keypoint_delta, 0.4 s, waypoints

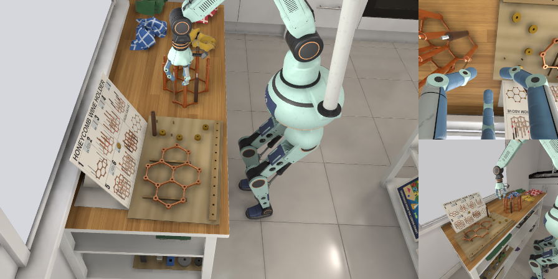R -58 980 1186, 0 100 2, -50 2 -87, 43, tips 0 -30 146, 25 15 146, -25 15 147. Base. Camera 1189, 4 75 66, 100 -6 0

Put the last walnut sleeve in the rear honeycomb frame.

R404543376496500491500498499t500500500i500500501m500500500 B500500500
